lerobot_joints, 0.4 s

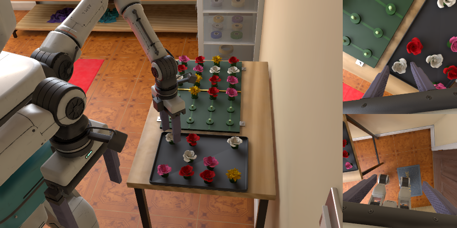R joints 118 19 -87 99 -62 97 -98, 371 -33 301, 0 0 -100, 0 -100 0, 128. L joints 0 113 -29 127 93 -53 88, 287 426 47, 0 0 -100, 84 -54 0, 60. Torso joints 309. Base. Camera 730 -325 889, -38 65 -66, 89 44 -7
{"right_j1.pos": 117.7, "right_j2.pos": 19.3, "right_j3.pos": -87.3, "right_j4.pos": 99.4, "right_j5.pos": -62.0, "right_j6.pos": 96.9, "right_j7.pos": -97.6, "right_grip.pos": 100, "left_j1.pos": -0.3, "left_j2.pos": 112.7, "left_j3.pos": -29.4, "left_j4.pos": 127.0, "left_j5.pos": 92.5, "left_j6.pos": -53.1, "left_j7.pos": 87.8, "left_grip.pos": 47, "t1.pos": 309.0, "forward.pos": 0.0, "left.pos": 0.0, "turn_left.pos": 0.0}

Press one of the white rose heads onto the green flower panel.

{"right_j1.pos": 117.7, "right_j2.pos": 19.3, "right_j3.pos": -87.3, "right_j4.pos": 99.3, "right_j5.pos": -62.0, "right_j6.pos": 96.9, "right_j7.pos": -97.6, "right_grip.pos": 100, "left_j1.pos": -2.5, "left_j2.pos": 110.3, "left_j3.pos": -29.5, "left_j4.pos": 126.2, "left_j5.pos": 88.9, "left_j6.pos": -52.4, "left_j7.pos": 89.2, "left_grip.pos": 47, "t1.pos": 309.0, "forward.pos": -0.1, "left.pos": 0.0, "turn_left.pos": 0.0}
